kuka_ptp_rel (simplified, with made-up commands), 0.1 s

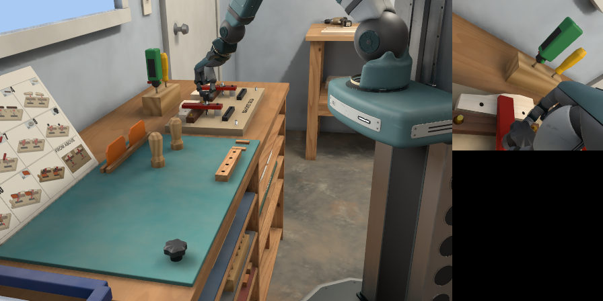R joints 61 35 109 -2 1, 364 -505 900, 1 0 -100, 47 -88 0, 20, tips 15 23 124, 15 70 125, 7 45 63. Torso joints 638. Base. Camera 671 857 1284, -24 -89 -39, -96 27 -3

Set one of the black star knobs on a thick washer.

PTP_REL {A1 -0.01, A2 0.17, A3 -0.21, A4 0.04, A5 0.01}
GRIP(4.4)
